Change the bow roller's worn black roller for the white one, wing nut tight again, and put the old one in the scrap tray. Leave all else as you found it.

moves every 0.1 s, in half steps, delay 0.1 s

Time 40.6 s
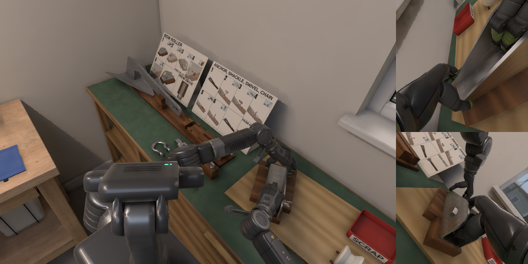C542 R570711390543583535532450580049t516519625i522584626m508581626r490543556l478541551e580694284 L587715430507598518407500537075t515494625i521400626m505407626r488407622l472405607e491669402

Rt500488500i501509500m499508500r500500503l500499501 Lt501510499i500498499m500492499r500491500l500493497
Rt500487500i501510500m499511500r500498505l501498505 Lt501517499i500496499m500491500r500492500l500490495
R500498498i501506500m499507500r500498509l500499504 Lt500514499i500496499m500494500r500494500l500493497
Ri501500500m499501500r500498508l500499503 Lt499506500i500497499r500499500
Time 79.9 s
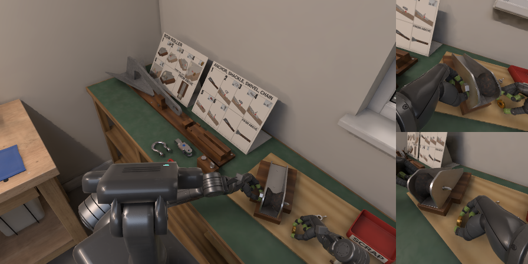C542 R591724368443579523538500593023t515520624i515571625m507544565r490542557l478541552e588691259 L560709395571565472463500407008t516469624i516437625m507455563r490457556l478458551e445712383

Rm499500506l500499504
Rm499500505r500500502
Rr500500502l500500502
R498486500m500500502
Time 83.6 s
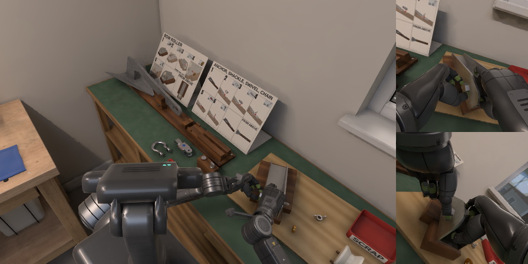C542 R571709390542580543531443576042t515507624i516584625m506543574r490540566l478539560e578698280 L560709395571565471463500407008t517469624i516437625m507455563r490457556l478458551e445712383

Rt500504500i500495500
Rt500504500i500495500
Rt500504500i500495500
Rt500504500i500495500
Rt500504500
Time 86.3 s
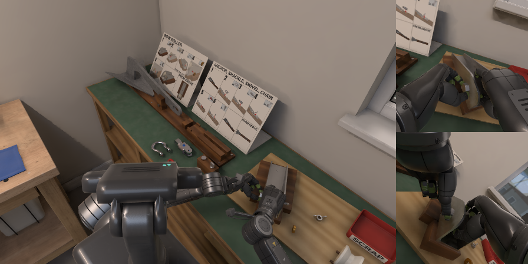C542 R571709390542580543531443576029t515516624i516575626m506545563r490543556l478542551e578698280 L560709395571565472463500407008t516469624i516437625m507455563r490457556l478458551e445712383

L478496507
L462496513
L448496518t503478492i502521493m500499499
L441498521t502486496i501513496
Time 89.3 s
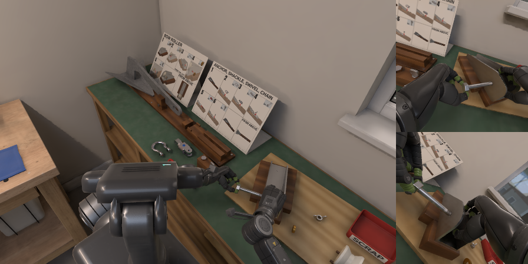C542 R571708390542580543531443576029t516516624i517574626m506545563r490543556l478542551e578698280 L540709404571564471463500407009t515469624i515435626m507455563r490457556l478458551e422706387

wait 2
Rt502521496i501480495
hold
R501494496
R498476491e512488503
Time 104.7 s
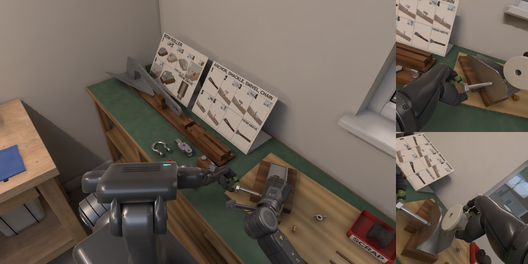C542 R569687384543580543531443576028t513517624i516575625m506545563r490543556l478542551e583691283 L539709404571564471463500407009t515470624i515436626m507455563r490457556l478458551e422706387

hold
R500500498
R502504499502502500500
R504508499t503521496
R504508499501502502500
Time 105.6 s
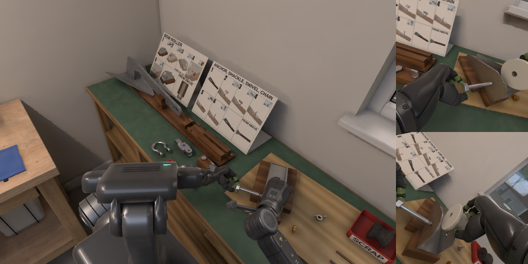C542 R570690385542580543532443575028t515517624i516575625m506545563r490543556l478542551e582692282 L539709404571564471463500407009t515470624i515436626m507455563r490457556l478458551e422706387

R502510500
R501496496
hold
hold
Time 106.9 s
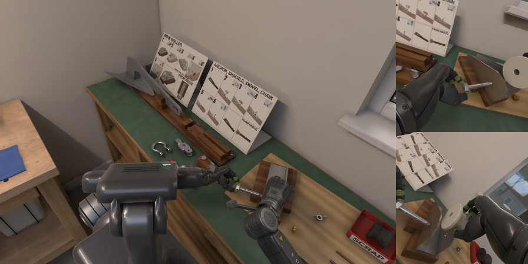C542 R569687384542580543532443575028t516517624i515575625m506545563r490543556l478542551e583691283 L539709404571564471463500407009t515470624i515436626m507455563r490457556l478458551e422706387

hold
hold
hold
R499502498
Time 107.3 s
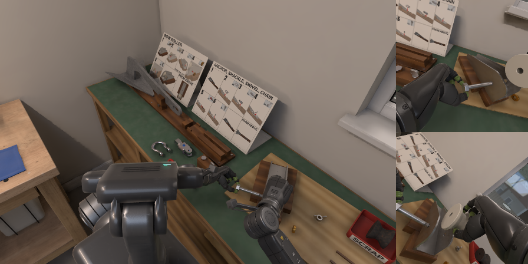C542 R569686383542580543532443575028t516517624i515575625m506545563r490543556l478542551e583691283 L539709404571564471463500407009t515470624i515436626m507455563r490457556l478458551e422706387

R498506500499498498500
R498508500
R500506500499498498500
R500508500
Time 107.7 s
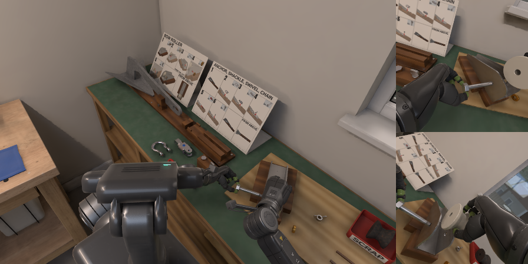C542 R569688384543580542530443576028t516517624i515575625m506545563r490543556l478542551e583692283 L539709404571564471463500407009t515470624i515436626m507455563r490457556l478458551e422706387

R502508500
R502508500t500521496
R502508500
R500508500
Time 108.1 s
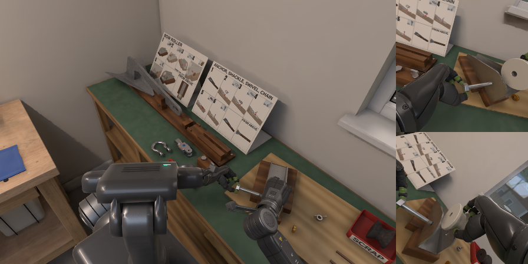C542 R569690384543580542530443577028t515517624i515575625m506545563r490543556l478542551e582692282 L539709404571564471463500407009t515470624i515436626m507455563r490457556l478458551e422706387

R500508500
R500506500
R502506500
hold
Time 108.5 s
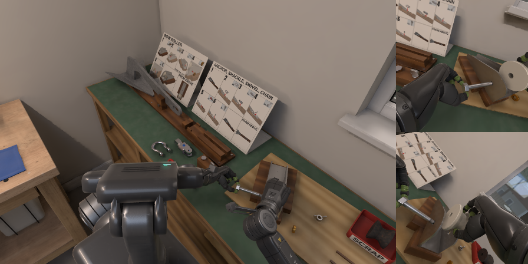C542 R570692385543580542530443577028t515517624i515575625m506545563r490543556l478542551e581693282 L539709404571564471463500407009t515470624i515436626m507455563r490457556l478458551e422706387

hold
hold
R501514502
R502532507e496508493
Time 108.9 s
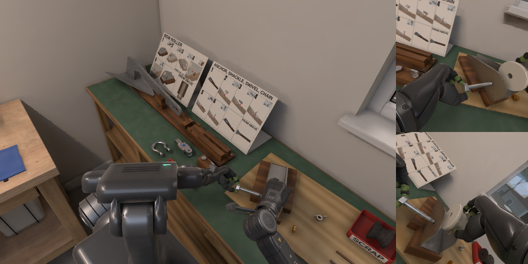C542 R570692385543580542530443577028t515517624i515575625m506545563r490543556l478542551e581693282 L539709404571564471463500407009t515470624i515436626m507455563r490457556l478458551e422706387

R504546509e494512490
R505548512e492514492
R505548512e489516493
R504540509e489512495
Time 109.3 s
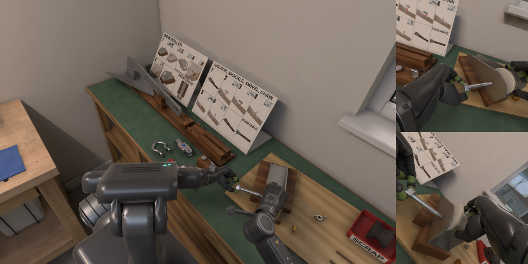C542 R571703388543580542530443577028t515517624i515575625m506545563r490543556l478542551e579696280 L539709404571564471463500407009t515470624i515436626m507455563r490457556l478458551e422706387

R502530507e491510496
R501522504e494506499
R501510502
R500502500
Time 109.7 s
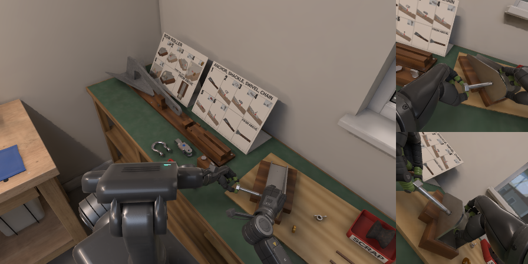C542 R572709389543580542530443577028t515517624i515575625m506545563r490543556l478542551e578698280 L539709404571564471463500407009t515470624i515436626m507455563r490457556l478458551e422706387

hold
hold
L503498497
L505498495
L510498494
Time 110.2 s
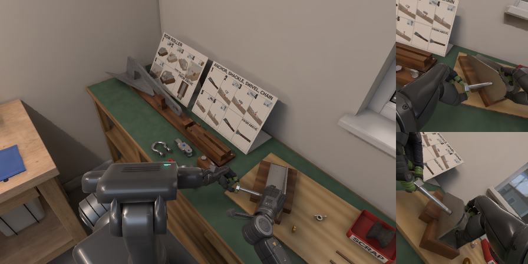C542 R572709390543580542530443577028t515517624i515575625m506545563r490543556l478542551e578698280 L540709404571564471463500407009t515470624i515436626m507455563r490457556l478458551e422706387

L512496493
L510496492
L510498494
L507498496
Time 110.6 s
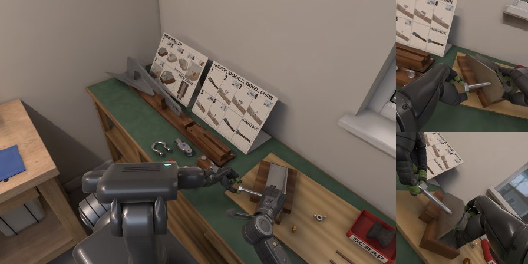C542 R572709390543580542530443577028t515517624i515575625m506545563r490543556l478542551e578698280 L542709403571564471463500407009t515470624i515436626m507455563r490457556l478458551e425707387

hold
hold
hold
L516498492
L532498485
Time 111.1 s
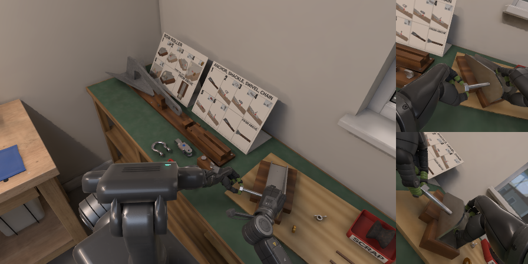C542 R571709390543580542530443577028t515517624i515575625m506545563r490543556l478542551e578698280 L543709402571564471463500407009t515470624i515436626m507455563r490457556l478458551e426708386

L542498479
L544498480
L544496480
L544498480
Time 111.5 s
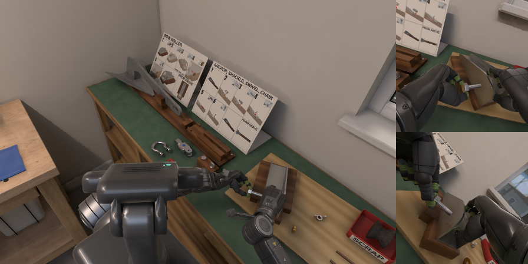C542 R572709390543580542530443577028t515517624i515575625m506545563r490543556l478542551e578698280 L553709399571564471463500407009t515470624i515436626m507455563r490457556l478458551e437711384

L539498483
L535498484
L528496486
L521496489
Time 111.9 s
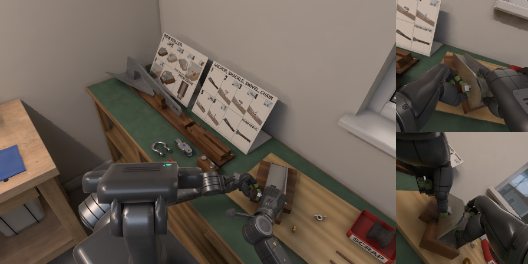C542 R572709390543580542530443577028t515517624i515575625m506545563r490543556l478542551e578698280 L560709396571564471463500407009t515470624i515436626m507455563r490457556l478458551e445713382

hold
Lt501483494i502515496
Lt502480493i503518494
Lt502477492i504521493
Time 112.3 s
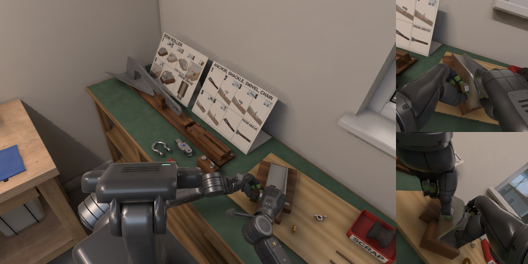C542 R571709390543580542530443577028t515517624i515575625m506545563r490543556l478542551e578698280 L561709395571565472463500407009t514470624i515436625m507455563r490457556l478458551e446713382

L505498495500502498500t502474490i504524491
Lt503472488i505527489
Lt504469486i506530487
Lt504469487
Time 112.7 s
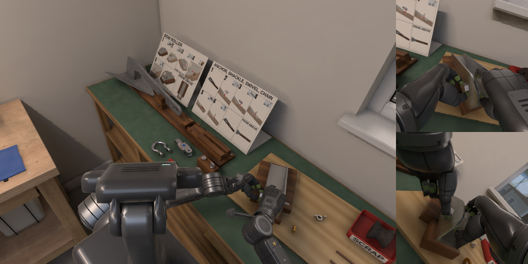C542 R571709390543580542530443577028t515517624i515575625m506545563r490543556l478542551e578698280 L561709395571565472463500407008t514469624i515436625m507455563r490457556l478458551e446713382

Rt501511499i501490499
Rt500499500i500499500
Ri500501500
Rt500499500i500501500 Lt503470487i505529488
Rt500499500i500502500
R503500497t500498500i500502500
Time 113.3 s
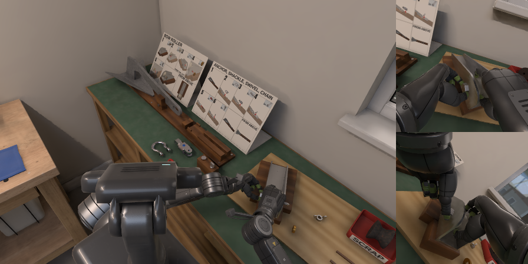C542 R571708390543580542530443577032t514514625i515578626m506545563r490543556l478542551e578698280 L560709395571565472463500407008t515469624i516436626m507455563r490457556l478458551e446713382

Rt500492500i500508500m500499504r500499502l500499503
Rt501490500i501511500m500500506r500498506 Lt503471488i504528488
Rm500500506r500499505l501498506
Rm500500506r500499503l500499504
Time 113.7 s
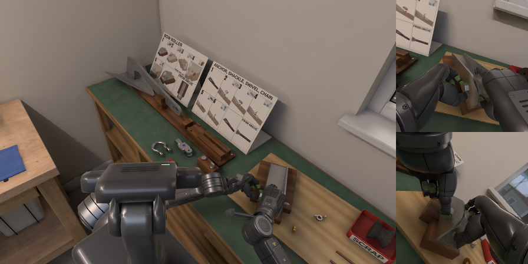C542 R571708389543580542530443577046t515506625i515588626m506545569r490541561l478540554e578698280 L561709395571565472463500407008t515469624i515436625m507455563r490457556l478458551e446713382

Ri500501500m500499505r500500502l500500502
Rm500499504r500500502l500500502
R498488493r500500502 L503498497
R489468487r500500502
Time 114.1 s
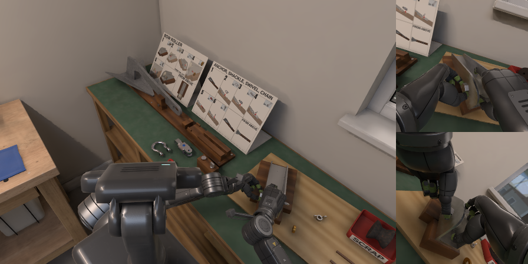C542 R571708389543580542530443577048t515504625i515589626m506544574r490541563l478539558e578698280 L561709395571564472463500407008t515469624i515436625m507455563r490457556l478458551e446713382

R485448478r500500502l500500502 L500498498
R485438470
R498444465500498508500r500499501l501500501
R513458464497494522500r500499501 Lt503474490i505526490
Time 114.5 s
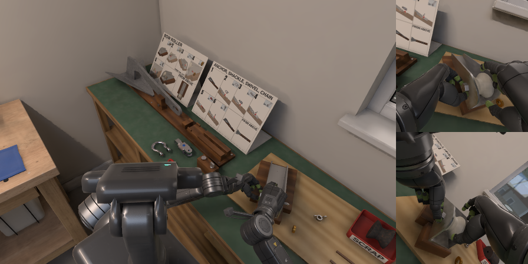C542 R568699385543580543530443576048t515504625i515589626m506544574r490541565l478539559e579697280 L561709395571564471463500407008t515469624i515436625m507455563r490457556l478458551e445713382

R528472462492492533500e539468460 Lt503471488i505529488
R537478460491490537500e541464448 L503496497
R543484459493490537500e539464442
R542492461493490537500
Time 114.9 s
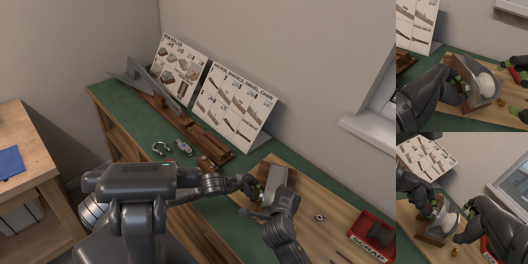C542 R574693376518590540538456582047t515504625i515589626m506544574r490540566l479539560e588689269 L560710396571565472463500407008t516469624i518436626m507455563r490457556l478458551e445713382

R542500465493490537500t500502500i500499500
R542508471493490537500t500507500i500494500m500500499r500500499l500500499
R541518477492490539500t500504500i500497500m500500501r499500500l500499500
R539528483492490539500t500506500i500494500m500500499
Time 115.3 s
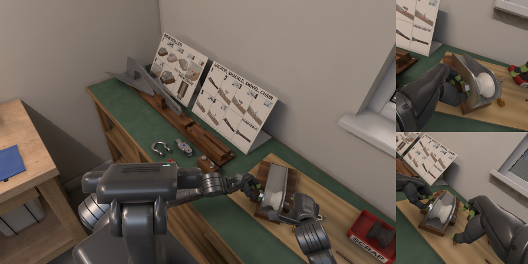C542 R581695370490593536542471586041t515509625i515585626m506544574r490540565l479539559e592684259 L560710396571565472463500407008t516469624i518436626m507455563r490457556l478458551e445713382

R538538487493490537500t499500500i500499500m500500501r500500501l500500501
R537546491493492537500t500503500i500497500
R537550493493492537500t500509499i500491499m500500498r500501498l500501498
R539552493492490539500t500503500i500498500m501500500r500501500l500500499
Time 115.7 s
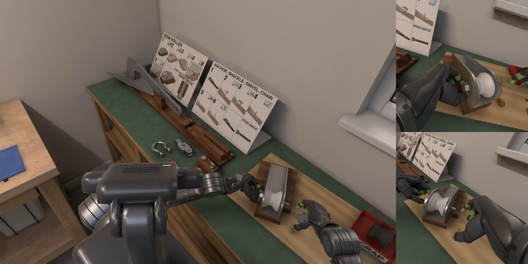C542 R588704368464589529542487590035t515512624i515581625m506544574r490540566l479539560e593683255 L560710396571565472463500407008t516469624i518436626m507455563r490457556l478458551e445713382

R536550494493490535500t500504500i500495500m500500499
R530542495494492532500t500499500i500502500m500500501r500500501l500500501
R517528496497494522500
R507512498498498510500m500500501
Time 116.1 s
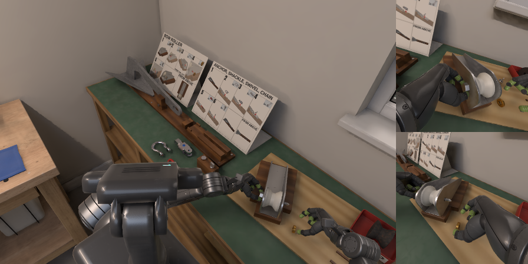C542 R594713367444579523538499593031t515515624i515579625m506544574r490541566l478539559e591685258 L560710396571565472463500407008t516469624i518436626m507455563r490457556l478458551e445713382

R500502498 Lt503471488
hold
hold
R495516503500504500500t500501500i500499500
R490532506500506500500t500506500i500495500m500500499r500500499l501500499
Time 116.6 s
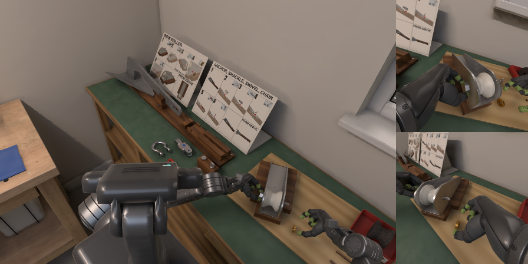C542 R594713367443579523538500593032t515515624i515579625m506544574r490541566l478539559e591686258 L560710396571565472463500407008t516469624i518436626m507455563r490457556l478458551e445713382

R486540507500506500500t500502500i500498500m499500500r500499500l501500500
R491536504t500502500i500498500m499500500
R496534501500502500500t500506499i500494499m500500499r500500499l500500499
R500526500t500501500i500498500m501500500r500501500l500499500
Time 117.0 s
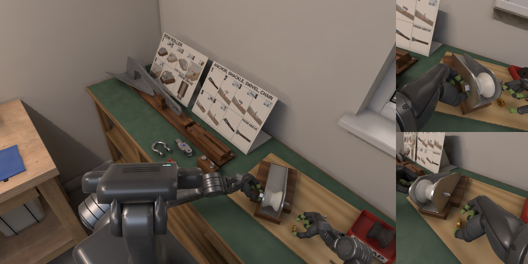C542 R592721368444579525541500591027t515518624i515576625m505544574r490540566l479539559e589689259 L560710396571565472463500407008t516469624i518436626m507455563r490457556l478458551e445713382

R500516500t500505500i500494500m501500499r500500499l500500499
Rt500497501i500502501m500500501r500500501l500500501
R500498498
Rt500501500i500498500
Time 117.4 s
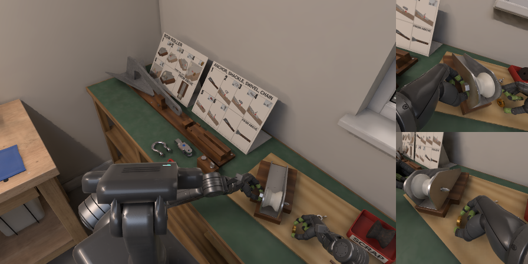C542 R592724368444579525541500591025t515519625i515574626m506543574r490540566l478539559e588690259 L560710396571565472463500407008t516469624i518436626m507455563r490457556l478458551e445713382

Rt500506500i500494500
Rt500506500 Lt504471488i503528488
Rt500505500i500495500
Rt500505500i500494500
Ri500494500 Lt505474490i505525491
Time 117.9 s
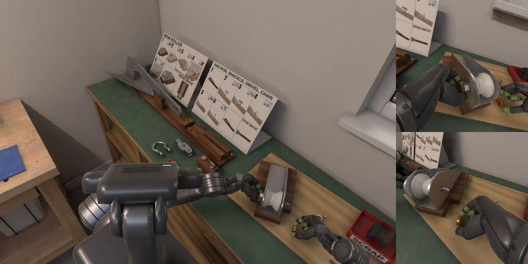C542 R592724368444579525541500591015t515526625i516568626m506543574r490540566l478539560e588690259 L561709395571564471463500407008t516469624i515436625m507455563r490457556l478458551e445713382

Rt500501500i500498500 Lt505471488i505528489
Rt500504498i500495498m500500499r500500499
Rt500509497i501491497m500500497r500500497l501500497 Lt502471488
Rt501512497i502488497 Lt502472488
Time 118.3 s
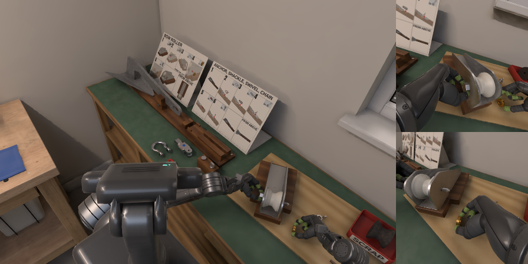C542 R592724369444579525541500591014t515526625i515566626m506543574r490540566l478539560e588690259 L560710396571565472463500407008t518469624i517436626m507455563r490457556l478458551e445713382

Ri501490497m500500497r500500497
Ri501490497m500500497r500500497l501500498 Lt503472489i503527489
Rm500500497l501500498
Rm500500497r500500497l500500498
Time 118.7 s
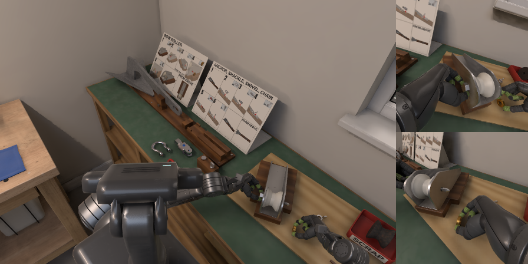C542 R592724368444579525541500591012t515527624i515565625m506544570r490540562l479539556e588690259 L560710395571565472463500407008t517469624i517436626m507455563r490457556l478458551e445713382

Rm500500497r500500497l500500498
hold
Rm500500497r500501497l500501498
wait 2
R500482500m500501498r499501499l500501499
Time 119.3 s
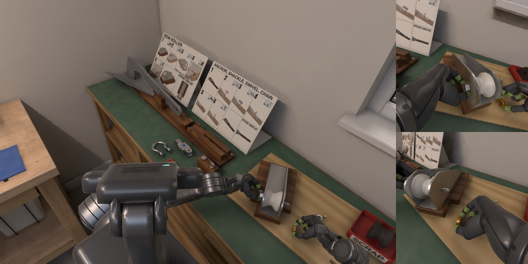C542 R592724368444579525541500591012t515527624i515565625m506544565r490541557l479540552e588690259 L560710396571565472463500407008t518469624i519436626m507455563r490457556l478458551e445713382

R499464504
R502448519
R504448534500496500500r500502499l500501499 Lt502473489i501526489
R506448553500494500500
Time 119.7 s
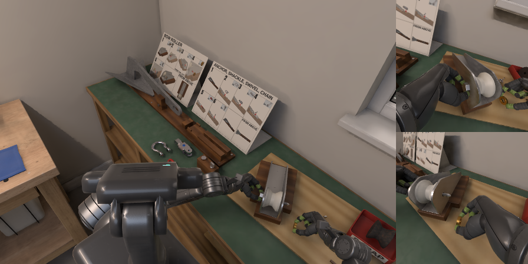C542 R592717371444579525541500591013t515527624i515565625m506545563r490542557l478541552e590687263 L560710396571565472463500407008t518469624i519436626m507455563r490457556l478458551e445713382

R502454558500494500500
R490466549 Lt500470488i496527488
R480482532t501510498i501492498 Lt501467486i495527488
R477494517t501506499i501495499 Lt503466485
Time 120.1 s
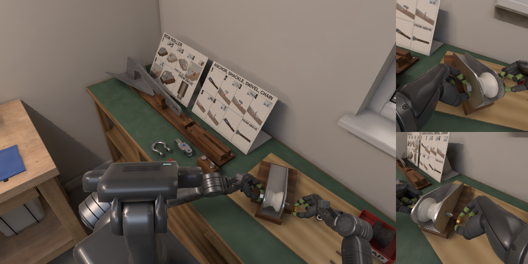C542 R591709382443579523538501593013t515527624i515565625m506545563r490543556l478542551e591684274 L560710396571565472463500407009t517471624i520438625m507455563r490457556l478458551e446713382

R477496511t501505499i501496499m500500502r500499501l501499501 Lt505470488i502524490
R477498509r500499502l501499502e501498504 Lt505480493i503517494m500499499l500500499
R477498509t500505499m500499503r500499503 Lt504485496i502513496
R478498507l500499502 Lt503487496i502512496
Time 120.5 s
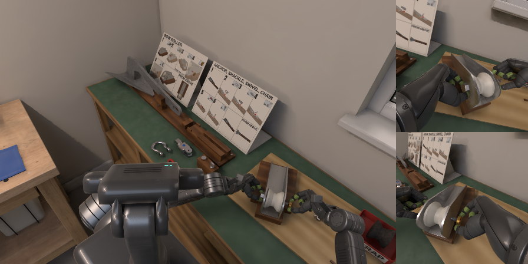C542 R587709385443579523538500592013t515527624i515566625m506545565r490542557l479541552e590684275 L561709395571564471462500407009t517469624i515436626m507455562r489457555l478458551e445713382

R478498505 Lt502484495i502514495l501500500
R485498503 Lt503480493i503518494
Ri500494499 Lt503476491i504522492m500500501
Rt501506499 Lt503479493i503519494
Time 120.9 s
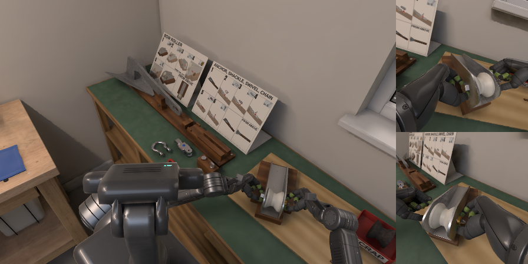C542 R584709386443579523538500592013t514527624i515566625m506544566r490542559l478540554e590684276 L561709395571564471462500408009t517470624i515436625m507454562r489457555l478458550e445713382

Rt502507498i501492498m500501499r500500499l501501499 Lt503476491i504522492
Rt502508498i501491497r500501498 Lt503473489i504525490
Rt501504499i501495499m500500499r500500499l500500499 Lt504469487i505529487
Rt500500501i500501500m500499501r500500501l500499501 Lt503469487
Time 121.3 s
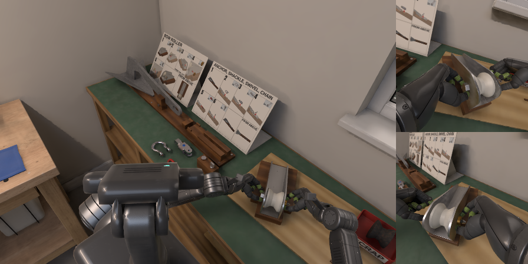C542 R584709386443579523538500593013t514527624i515565625m506544565r490542558l479541553e590684276 L561710395571564471462500407009t518469624i517436626m507454563r489457555l478458550e445713382

Rt500499500i500502500
Rt500498500i500502500l500500501
Rt501497500i500502500
Rt501496500i500503500
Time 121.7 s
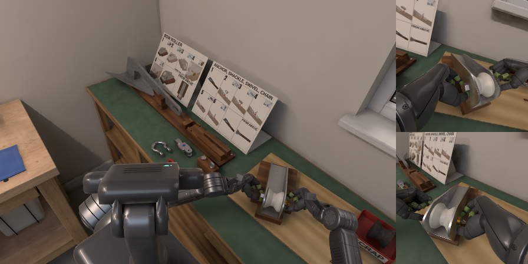C542 R584709386443579523538500593014t514527624i515568625m506543566r490542559l478540554e590684276 L561709395571564471462500407009t517469624i515437625m507454563r489457555l478458550e445713382

R498498500t501489500i500508500m500500503r500500502l500500502
Rt502487500m500500505r500499504
Rt502488500m500500506r500499504
Rt502492500i500502500m500500505r500498503l500500502
